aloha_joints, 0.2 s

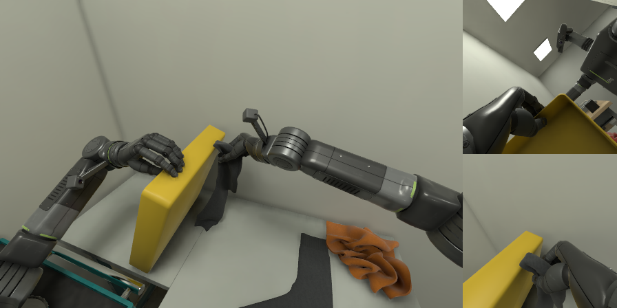R joints 88 22 -79 92 53 -44 98, 568 106 266, 6 78 -63, 100 -1 9, 0, tips 15 36 125, 21 49 125, 3 48 126, -12 47 122, -28 90 109. L joints 47 45 -22 87 155 -84 -71, 405 182 318, -14 -89 -42, 22 39 -90, 0, tips 16 -41 124, 22 -54 124, 4 -52 124, -13 -50 120, -28 -54 109. Torso joints 332. Base. Head 8 30. Camera 91 14 567, 85 12 -52, 14 -99 0
[0.827, 0.782, -0.389, 1.519, 2.699, -1.470, -1.247, 0.00, 0.016, -0.041, 0.124, 0.022, -0.054, 0.124, 0.004, -0.052, 0.124, -0.013, -0.050, 0.120, -0.028, -0.054, 0.109, 1.530, 0.382, -1.381, 1.598, 0.931, -0.767, 1.704, 0.00, 0.015, 0.036, 0.125, 0.021, 0.049, 0.125, 0.003, 0.048, 0.126, -0.012, 0.047, 0.122, -0.028, 0.090, 0.109, 0.332, 0.000, 0.000, 0.000, 0.140, 0.525]

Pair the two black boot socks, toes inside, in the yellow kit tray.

[0.827, 0.782, -0.388, 1.519, 2.700, -1.470, -1.247, 0.00, 0.014, -0.065, 0.113, 0.020, -0.042, 0.119, 0.005, -0.046, 0.121, -0.012, -0.047, 0.119, -0.027, -0.053, 0.109, 1.591, 0.397, -1.390, 1.583, 1.060, -0.796, 1.581, 0.00, 0.017, 0.058, 0.116, 0.020, 0.037, 0.120, 0.004, 0.041, 0.122, -0.012, 0.047, 0.122, -0.028, 0.090, 0.109, 0.332, 0.000, 0.000, 0.001, 0.139, 0.526]
